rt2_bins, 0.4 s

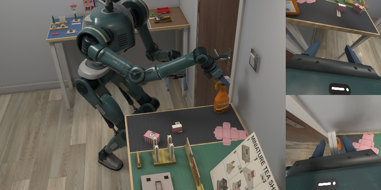R 697 -82 184, 44 43 -79, 70 -72 0, 55. L 435 -43 37, 40 -77 -50, -88 -47 0, 80. Base. Camera 1005 -1358 1060, -41 69 -59, 88 47 -6

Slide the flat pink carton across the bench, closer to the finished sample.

0 112 101 164 128 128 128 128 128 128 128 128 128 128 70 128 128 128
